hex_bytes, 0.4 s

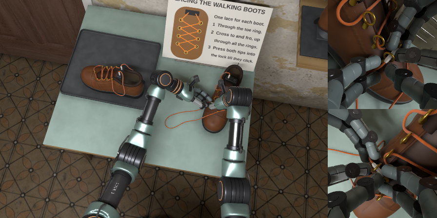R 226 1283 520, -16 95 26, 92 5 39, 0, tips 0 -7 146, 12 7 147, -12 2 146. L 192 1301 536, 81 55 -19, 10 -44 -89, 4, tips 0 12 145, 12 -10 147, -12 -9 147. Base. Camera 2144, 1 93 36, 100 -1 0

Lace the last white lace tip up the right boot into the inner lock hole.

7EC81E7E4800800800FFF8008008008008008008008008007F37FA7C2800800800F7F8007ED800800800800800800800800800800
